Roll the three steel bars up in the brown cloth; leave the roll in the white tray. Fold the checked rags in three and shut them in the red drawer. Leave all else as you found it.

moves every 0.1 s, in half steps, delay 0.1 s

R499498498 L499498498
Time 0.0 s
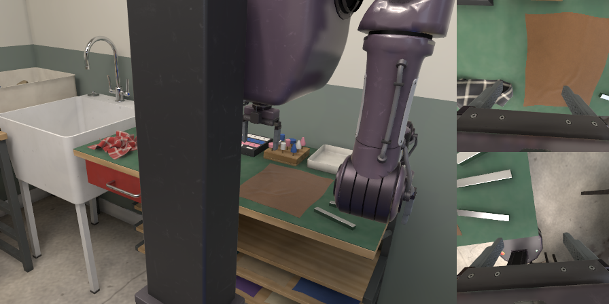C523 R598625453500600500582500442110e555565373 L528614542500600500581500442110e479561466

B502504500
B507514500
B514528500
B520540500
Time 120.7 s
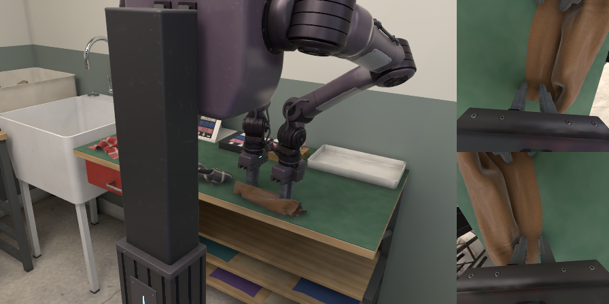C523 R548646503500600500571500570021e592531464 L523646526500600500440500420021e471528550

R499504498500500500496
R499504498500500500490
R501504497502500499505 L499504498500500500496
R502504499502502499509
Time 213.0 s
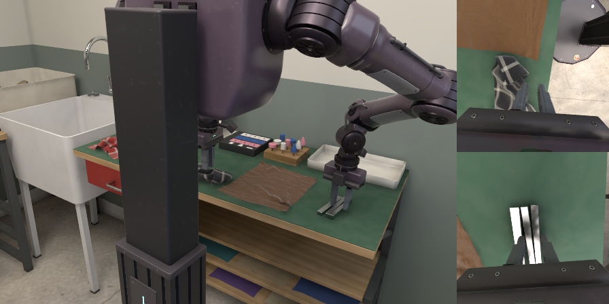C523 R587643493500600500576500435024e605542428 L485629527500600501446501416018e421528549

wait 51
R501498497
R502498495
R504498494
R505498493
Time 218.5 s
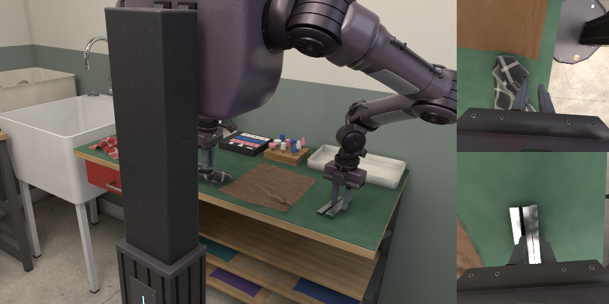C523 R587643493500600501576501435024e605542427 L485629527500600501446501416018e421528549

R507498492
R507498492
R505498493
hold
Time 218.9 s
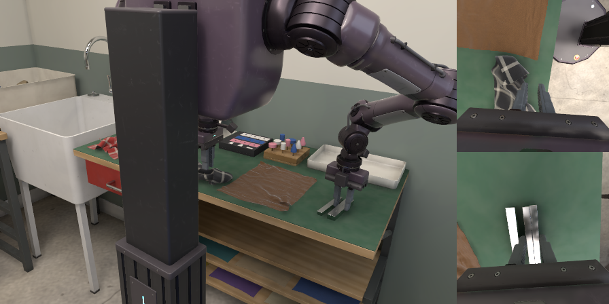C523 R588643491500600501576501435024e605541426 L485629527500600501446501416018e421528549

R501498497
hold
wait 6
R501498497500500500510
R501498497500500500505
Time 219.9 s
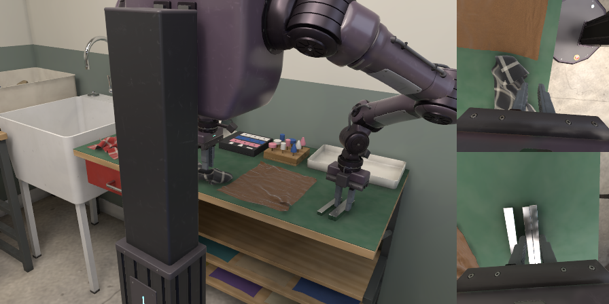C523 R589643491500600501576501435023e605541426 L485629527500600501446501416018e421528549

hold
hold
hold
R497498499
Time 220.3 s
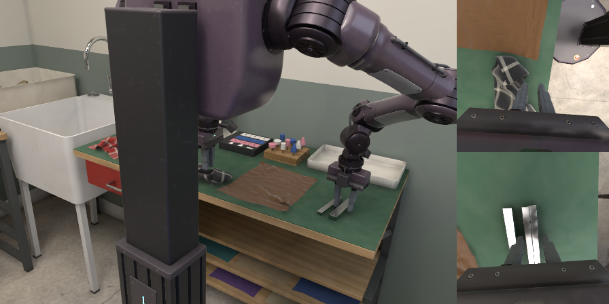C523 R589643491500600501576501435028e606541425 L485629527500600501446501416018e421528549

hold
hold
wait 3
R499490498
R499484498
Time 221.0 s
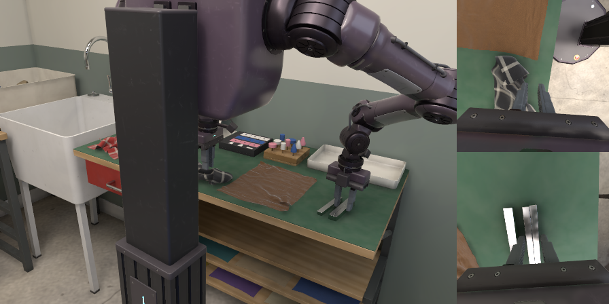C523 R589643491500600500576501435028e605541426 L485629527500600501446501416018e421528549

R499484498e504490507
R496488500500500500494
R485492510500502500500
R470496521500504500500
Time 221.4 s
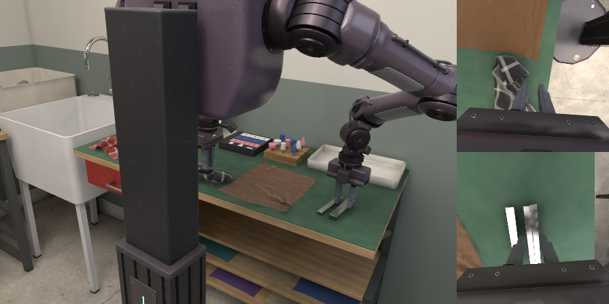C523 R589640491500600501576500435028e606539426 L485629527500600501446501416018e421528549

R464500527
R468502525
R480506514
R492512502
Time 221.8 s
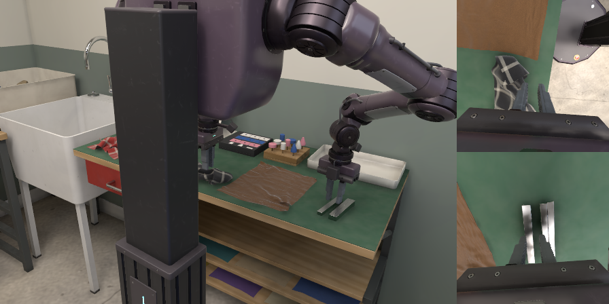C523 R582640497500600500575500434022e604542431 L485629527500600501446501416018e422528549

R498518496
R501518497
R501516497
R499514498
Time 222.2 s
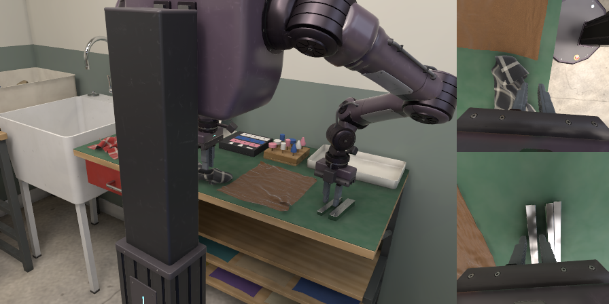C523 R581644497500600500575500434022e603543433 L485629527500600501446501416018e421528549

R499508498
hold
hold
hold
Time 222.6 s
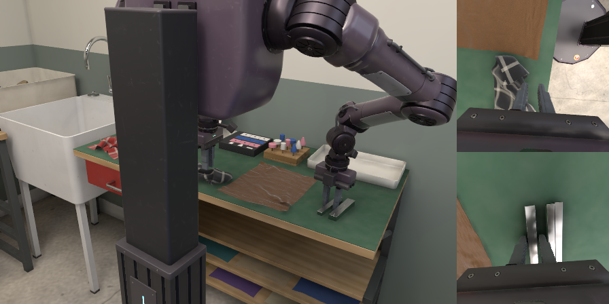C523 R581646497500600500575500434022e602544433 L485629527500600501446501416018e421528549

R499498498500500500477
hold
hold
hold
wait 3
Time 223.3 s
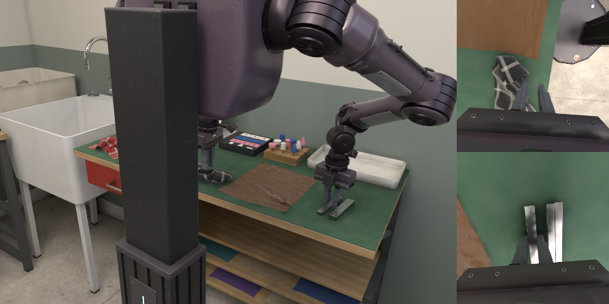C523 R581646497500600500575500434015e602544433 L485629527500600501446501416018e421528549

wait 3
R499492498
R499486498
R500478500
R499472498
R498474496
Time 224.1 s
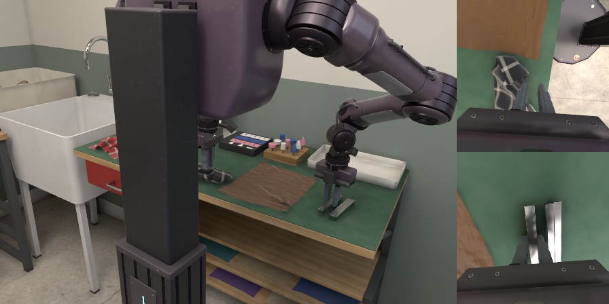C523 R581643497500600500575500434015e603543432 L485629527500600500446501416018e421528549

R500480496
R509486491500498500500
R519492484
R524496477500498500500
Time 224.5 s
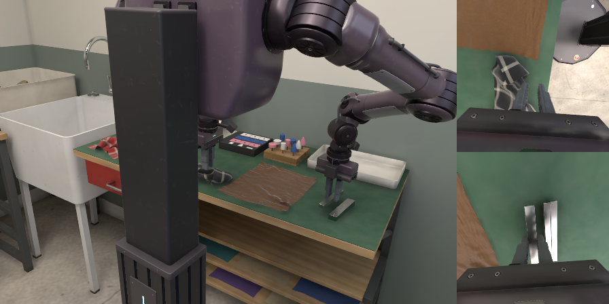C523 R583639496500600500575500434015e605541430 L485629527500600500446501416018e421528549

R525500474e510486484
R523502480
R515502486
R506506490
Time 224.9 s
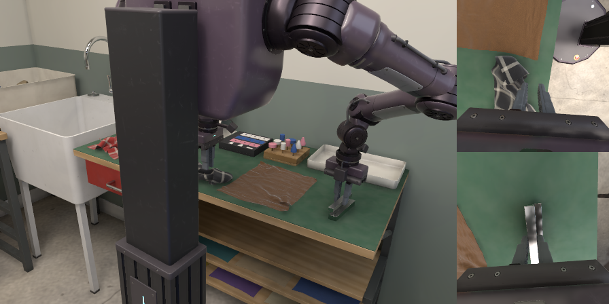C523 R588639492500600500576500435015e606539427 L485629527500600501446501416018e421528549

R501508497
R497506499
R497502499
R499500498
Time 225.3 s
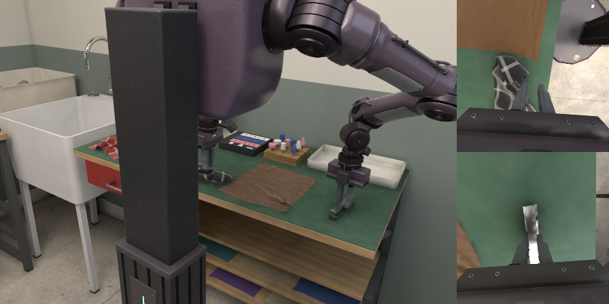C523 R589641491500600500576500435015e606540426 L485629527500600501446501416018e421528549

hold
hold
R499498498500500500516
hold
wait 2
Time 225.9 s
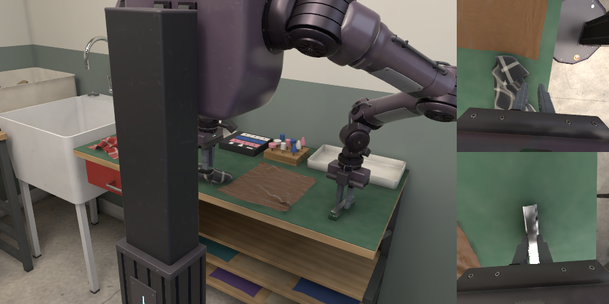C523 R589642491500600500576500435015e606540426 L485629527500600501446501416018e421528549

hold
hold
hold
hold
R499506498
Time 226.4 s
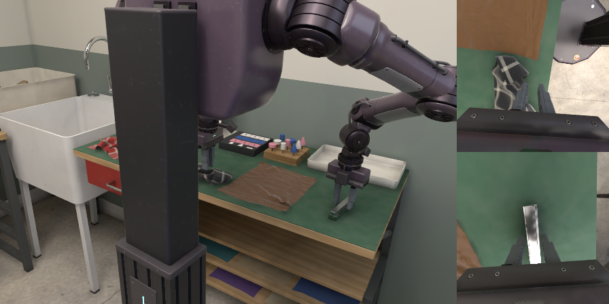C523 R589641491500600500576500435031e606540426 L485629527500600501446501416018e421528549

R497512499
R497514499
R499514498
R498512496
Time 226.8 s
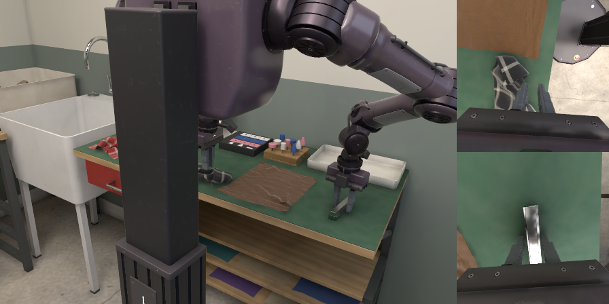C523 R589644491500600500576500435031e605541427 L485629527500600501446501416018e421528549

R498508496
hold
hold
hold
R500498500502500499468
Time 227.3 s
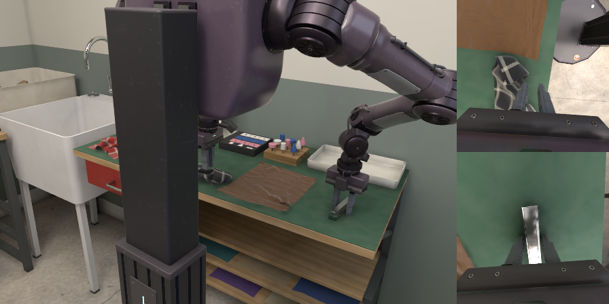C523 R589646491500600500576500435031e605542427 L485629527500600501446501416018e421528549

hold
hold
hold
hold
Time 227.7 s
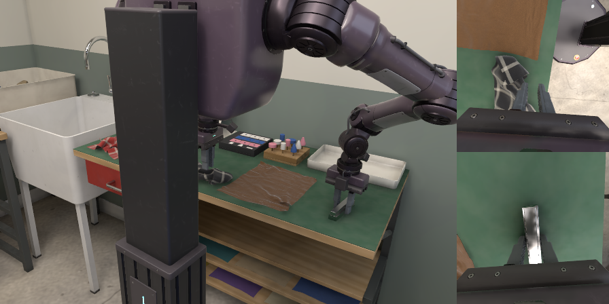C523 R589646491500600501576500435024e605542427 L485629527500600501446501416018e421528549

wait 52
R497496499
R497492499
R497486499
R499480498
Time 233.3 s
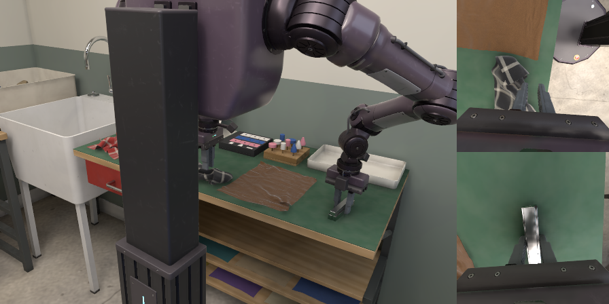C523 R588646491500600500576500435023e605542427 L485629527500600500446501416018e421528549

R499478498
R501478497
R499482498
R498488501
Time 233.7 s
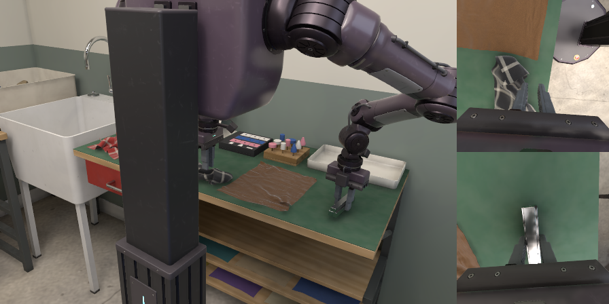C523 R589642491500600501576500435023e606540425 L485629527500600501446501416018e421528549

R497492499
R499494498
hold
hold
hold
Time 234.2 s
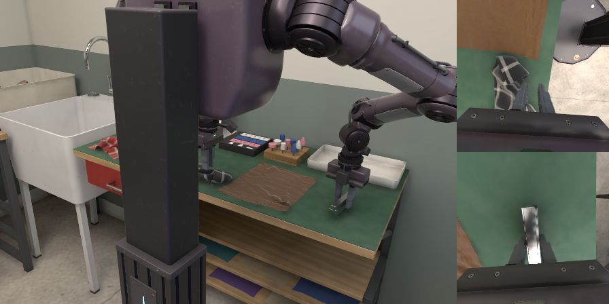C523 R589641491500600501576500435023e606540426 L485629527500600501446501416018e421528549

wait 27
R497494499
R494492501500496500500
R490490503500490500500
R485488505500484500500
R480486510500480500500
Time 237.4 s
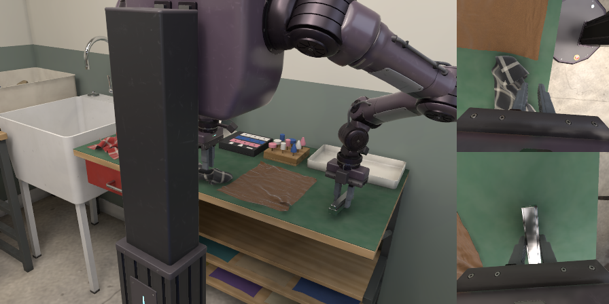C523 R588641492500600501578500438023e606540426 L485629527500600501446501416018e421528549

R475486512500474500500
R471486514499470498500
R467486514499470498500
R467490514500470500500
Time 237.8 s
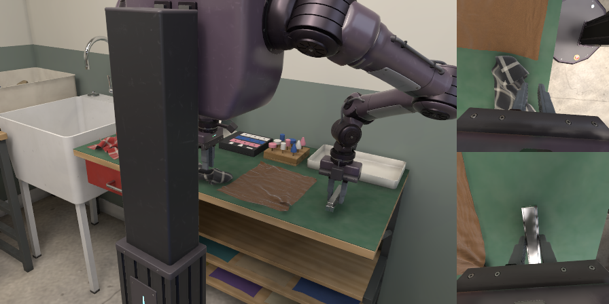C523 R583639494500600500589500454023e605540430 L485629527500600501446501416018e421528549

R467494514500470500500
R467494514500470500500e494496532
R463494516500470500500
R463496516500472500500
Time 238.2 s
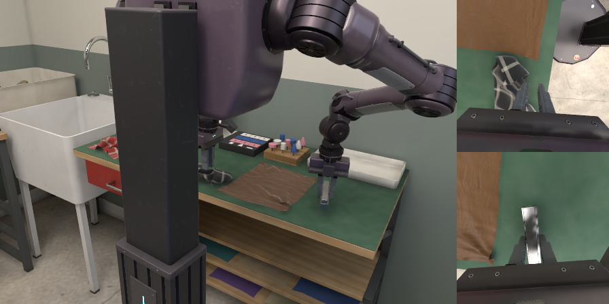C523 R575638498500600500597500476023e604540436 L485629527500600501446501416018e421528549

R465496515500472500500
R464496513500470500500
R464496513502470499500
R464496513502470499500
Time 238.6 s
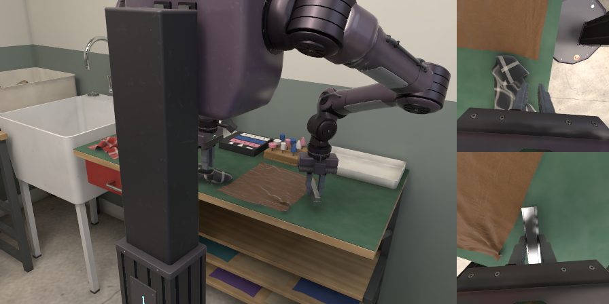C523 R566638502500600500600500501023e601541443 L485629527500600500446501416018e421528549

R465494515500470500500
R465494515500470500500
R465496515500470500500
R465496515500470500500
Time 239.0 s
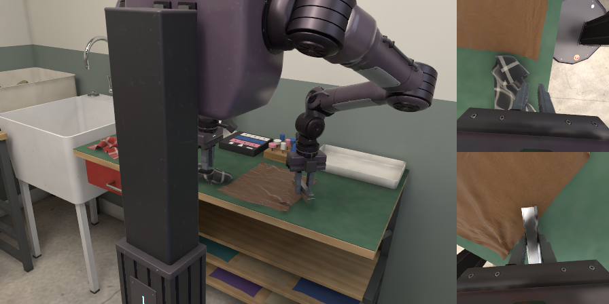C523 R560638505500600500598499522023e598541448 L485629527500600501446501416018e421528549

R465496515500470500500
R464496513500470500500
R464496513500470500500e481492534
R465494515500470500500
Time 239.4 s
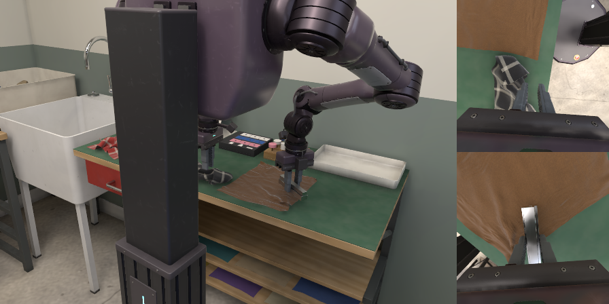C523 R552638509500600500590500544023e594542455 L485629527500600500446501416018e421528549

R467494514500470500500
R466496512500470500500
R465496515501470502500
R465496515500472500500
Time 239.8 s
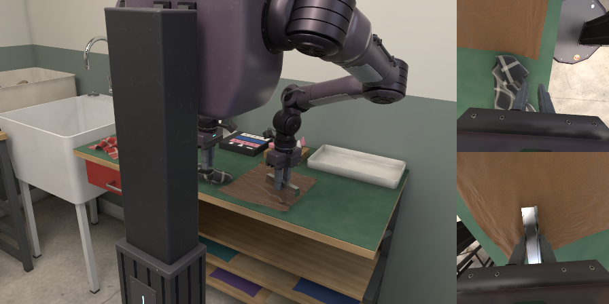C523 R544638513500600500577500564023e589541461 L485629527500600500446501416018e421528549

R466496512502472499500
R468498511502474499500
R470504511500480500500
R470510508500486500500
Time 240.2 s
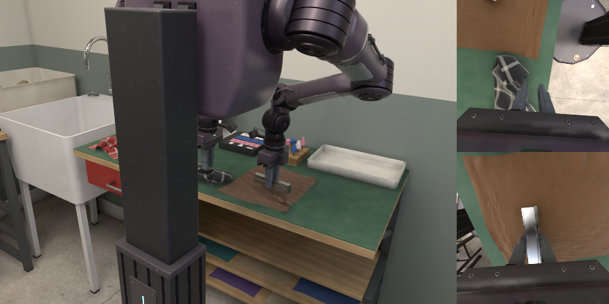C523 R536639517500600500560500580023e582541468 L485629527500600500446501416018e421528549

R476516505500492500500
R481518503500496500500
R488514499
R495510498
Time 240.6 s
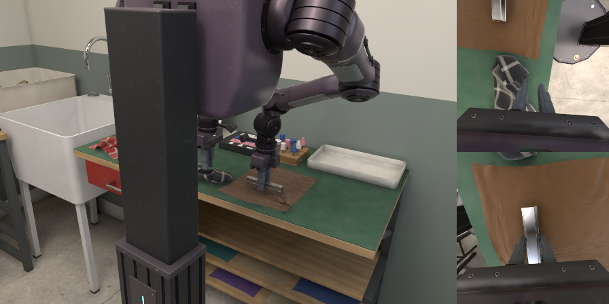C523 R531643518500600500556500583023e578543470 L485629527500600500446501416018e422528549

R499506498
R501502497
hold
hold
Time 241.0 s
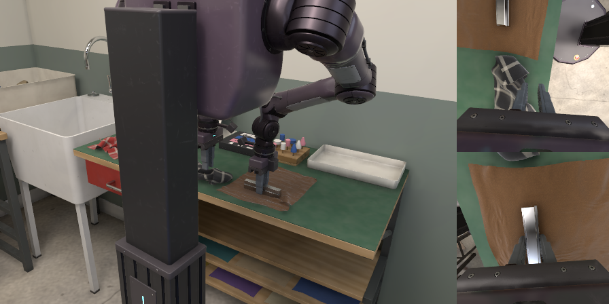C523 R530646519500600500556500583023e577544470 L485629527500600500446501416018e422528549

hold
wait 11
R501496497500500500510
R501496497500500500508
hold
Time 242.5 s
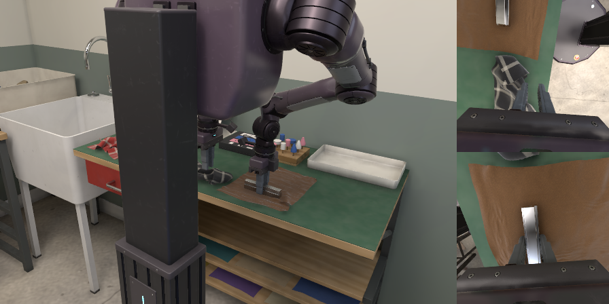C523 R530646519500600500556500583023e577544470 L485629527500600500446501416018e422528549

hold
hold
hold
hold
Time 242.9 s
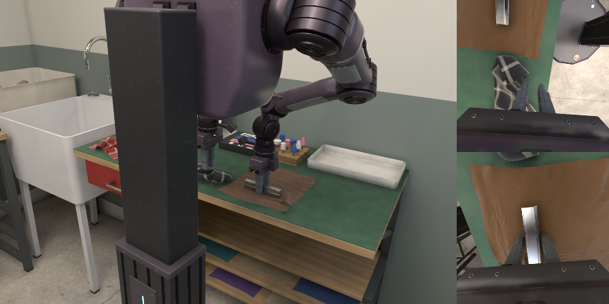C523 R530645519500600500556500583031e577544470 L485629527500600501446501416018e422528549

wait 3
R500500496
hold
hold
R501492497 L501498497
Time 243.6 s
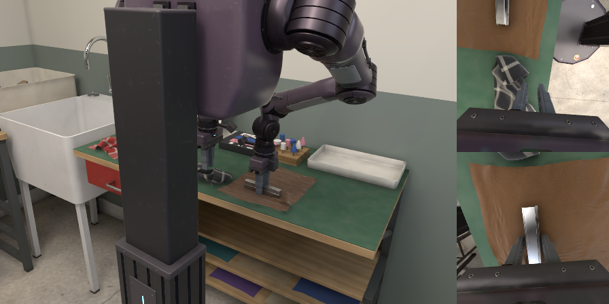C523 R530645518500600500556500583031e577544470 L485629527500600500446501416018e422528549

R501484497 L503498496
R501474497 L506498495
R502466495 L511500495500500500503
R506464486 L515502490
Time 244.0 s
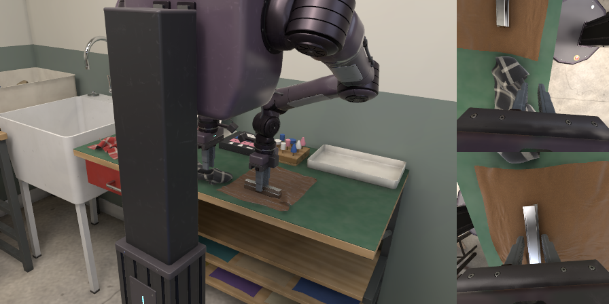C523 R530641518500600500556500583031e578543470 L486629526500600500446501416018e422528549

R508468476500500500497e525482492 L520502486
R515478462 L525506483
R519488448 L531510480
R525494438 L536512478500502500500
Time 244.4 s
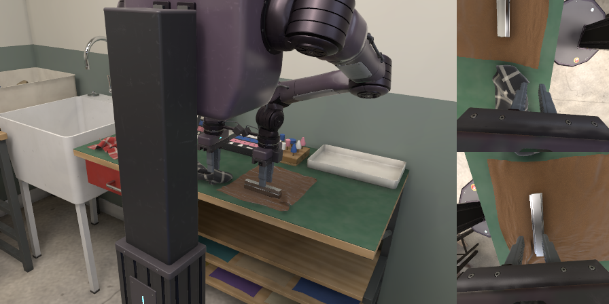C523 R533636512500600500556500583031e584540468 L491630524500600500446500416021e427531550

R528500435 L539514474
R527504438500500500494 L535518476
R522506445 L530520479
R516510456 L521520483
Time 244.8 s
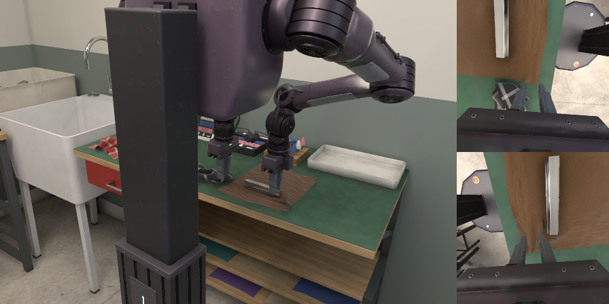C523 R539636498500600500556500583022e594540456 L500635519500600500445500416021e439537550

R512512470 L513520489502502499500
R505510484 L506516495
R501506493 L502512495500500500500
hold
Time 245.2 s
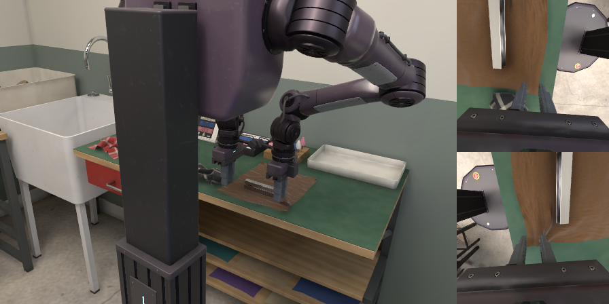C523 R541638493500600500556500583022e596540453 L502638517500600501445501417021e441539550

R501500497 L499500498
hold
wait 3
R497500499
hold
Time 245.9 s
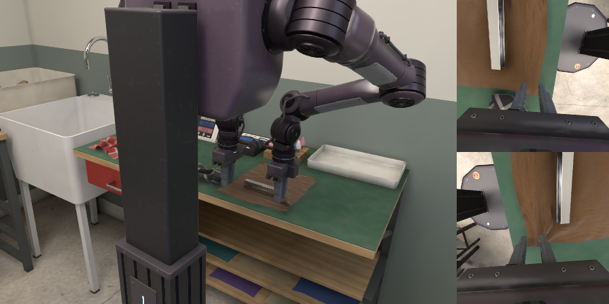C523 R541639493500600500556500583022e596540453 L502639517500600501445501416021e441540550

hold
R500498500
hold
hold
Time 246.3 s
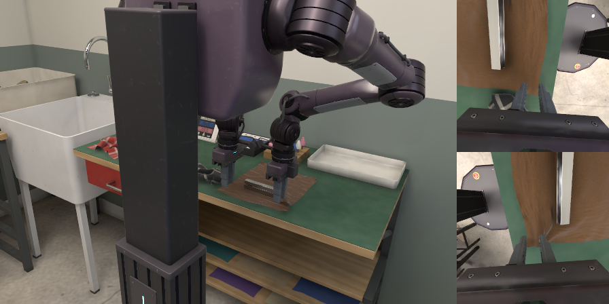C523 R541639494500600500556500583022e596541453 L502639517500600501445501416021e441540550

R500502496 L499504498
R500508496500500500497 L499508498
R500514496 L498512496
R498518496 L499516498500500500497
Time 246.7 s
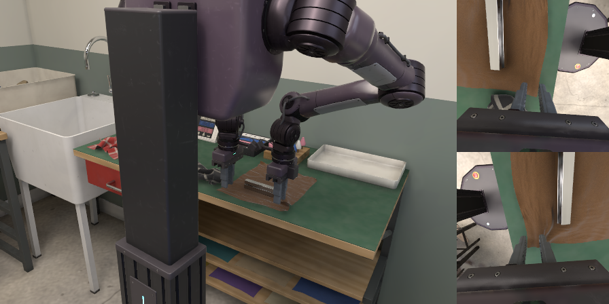C523 R541640493500600500556500583022e596541453 L502640517500600501445501416021e441540549

R498520496 L499520498
R501520497 L499522498e510504497
R501518497 L498518496
R501512497 L501512497
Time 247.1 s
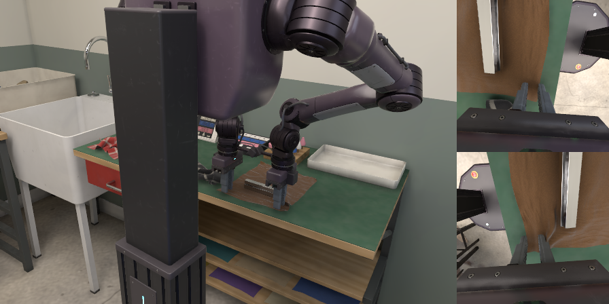C523 R541645493500600500556500583019e595543452 L501645517500600501445501416018e442541549

R501508497 L500508496
R499504498502500499497 L501504497
R499502498502500499509
hold
